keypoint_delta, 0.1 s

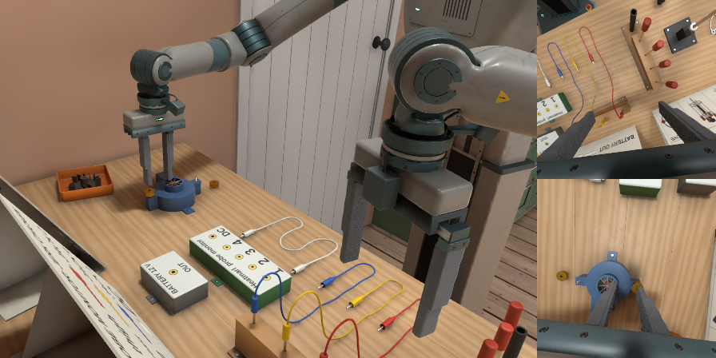R -235 514 978, -1 100 0, -78 -1 -63, 41. L 158 360 434, 0 100 0, 45 0 -89, 128. Base. Camera 1396, 2 46 89, 100 -5 0

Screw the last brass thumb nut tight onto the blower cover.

R543497541473499519531499479 L500499501501500500501501500
